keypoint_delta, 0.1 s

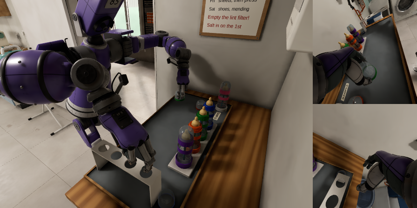R -59 334 287, 0 100 0, 74 0 -68, 64, tips 15 7 124, 24 86 125, 6 86 126, -10 40 66. L 124 455 835, 0 100 1, 4 0 100, 49, tips 15 -16 124, 25 -80 125, 6 -80 125, -10 -41 57. Base. Camera 1477, -1 53 85, 100 2 0

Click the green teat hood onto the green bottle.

R500500500496500503503500497t500499500i500500500m500500500r500500500 L518468447501499484502499513t502471493i498515498m500515496r500499499 B500500500
